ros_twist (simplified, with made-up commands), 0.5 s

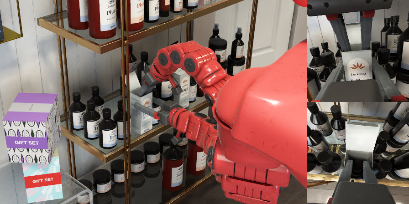R 813 -152 660, 58 4 -81, 6 -100 0, 23. L 796 -154 639, 100 7 -3, 7 -100 0, 55. Camera -330 813 1496, 65 -58 -50, -66 -75 1

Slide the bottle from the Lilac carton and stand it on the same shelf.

right_twist: {linear: {x: -0.015, y: -0.002, z: 0.108}, angular: {x: 0.01, y: -0.14, z: 0.00}}
right_gripper: {position: 0.017}
left_twist: {linear: {x: 0.000, y: 0.000, z: 0.000}, angular: {x: 0.00, y: 0.00, z: 0.00}}
left_gripper: {position: 0.054}
